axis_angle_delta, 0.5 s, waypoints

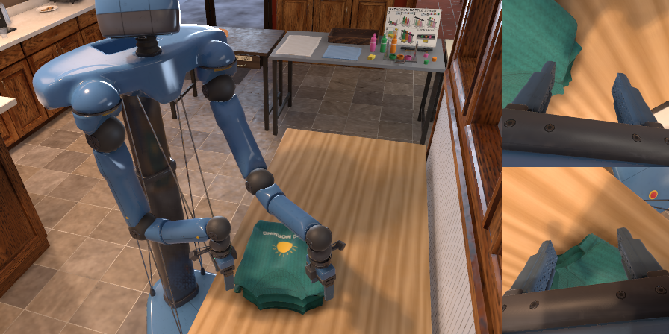R 406 -76 931, 0 0 -100, -96 29 0, 77. L 659 124 930, 7 6 -100, 95 -29 5, 72. Base. Camera 1172 -585 2034, -62 53 -58, 67 74 -4

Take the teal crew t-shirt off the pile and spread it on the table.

right position: 0.4 0.7 0.1; rotation: 0.00 0.01 1.00 21.1; gripper: 7.1
left position: -1.4 -1.0 -0.4; rotation: -0.12 0.04 0.99 21.3; gripper: 6.4
base: 0.0 0.0 0.0
